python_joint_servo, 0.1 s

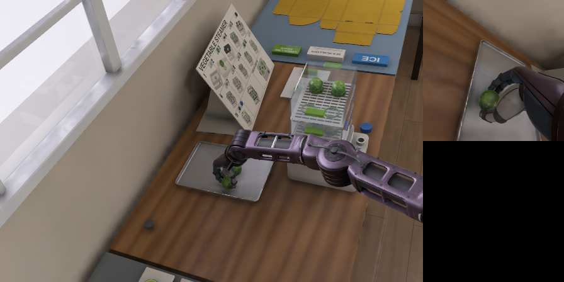R joints 85 23 -104 27 91 -50 24, 699 -276 29, -12 3 -99, 96 -25 -12, 35, tips 13 14 105, 20 61 105, 5 62 106, -8 34 55, -18 33 50. Torso joints 637. Base. Camera 151 486 1057, 45 -59 -67, -85 -50 -13
arm.servo_j([1.481, 0.397, -1.819, 0.470, 1.583, -0.880, 0.412])
arm.gripper.move(0.035)
arm.move_thumb(0.013, 0.014, 0.105)
arm.move_index(0.020, 0.061, 0.105)
arm.move_middle(0.005, 0.062, 0.106)
arm.move_ring(-0.008, 0.034, 0.055)
arm.move_little(-0.018, 0.033, 0.050)
torso.move(0.637)
base.move(0.000, 0.000, 0.000)

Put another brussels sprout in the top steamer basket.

arm.servo_j([1.481, 0.397, -1.819, 0.469, 1.583, -0.880, 0.411])
arm.gripper.move(0.033)
arm.move_thumb(0.013, 0.016, 0.104)
arm.move_index(0.020, 0.060, 0.105)
arm.move_middle(0.005, 0.059, 0.105)
arm.move_little(-0.018, 0.032, 0.049)
